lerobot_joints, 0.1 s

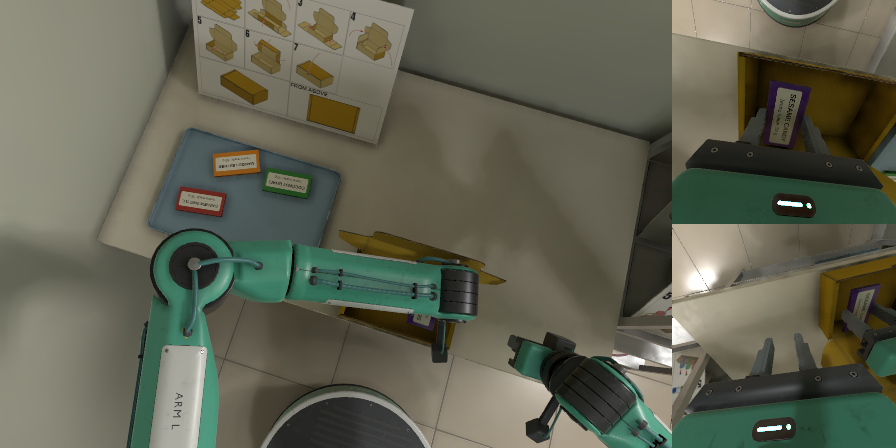R joints 47 37 -51 123 53 -103 65, 516 -146 962, 24 10 -96, 0 99 10, 30. L joints 85 20 -105 97 83 -74 78, 547 23 889, 0 -1 -100, 0 100 -1, 51. Torso joints 678. Base. Camera 443 180 1798, 21 6 -98, 30 -95 1
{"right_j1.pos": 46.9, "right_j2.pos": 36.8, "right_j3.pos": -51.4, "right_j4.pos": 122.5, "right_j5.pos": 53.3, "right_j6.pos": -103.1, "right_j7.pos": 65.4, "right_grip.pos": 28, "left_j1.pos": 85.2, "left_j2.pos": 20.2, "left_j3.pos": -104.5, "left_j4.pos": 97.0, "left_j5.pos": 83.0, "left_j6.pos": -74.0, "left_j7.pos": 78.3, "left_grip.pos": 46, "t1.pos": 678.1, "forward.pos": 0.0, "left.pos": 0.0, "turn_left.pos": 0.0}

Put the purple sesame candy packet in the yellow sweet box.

{"right_j1.pos": 46.9, "right_j2.pos": 36.8, "right_j3.pos": -51.4, "right_j4.pos": 122.6, "right_j5.pos": 53.3, "right_j6.pos": -103.1, "right_j7.pos": 65.4, "right_grip.pos": 28, "left_j1.pos": 82.2, "left_j2.pos": 19.4, "left_j3.pos": -105.8, "left_j4.pos": 95.0, "left_j5.pos": 79.9, "left_j6.pos": -71.9, "left_j7.pos": 78.5, "left_grip.pos": 36, "t1.pos": 678.2, "forward.pos": 0.0, "left.pos": 0.0, "turn_left.pos": 0.0}
